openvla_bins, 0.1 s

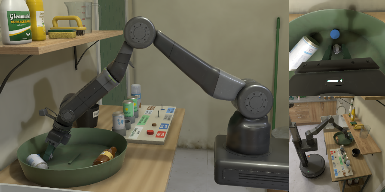R -364 224 1249, -46 85 26, 11 -24 96, 31. Base. Camera 538, -1 -97 -24

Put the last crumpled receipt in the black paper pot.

128 121 126 128 128 128 63 128 128 128
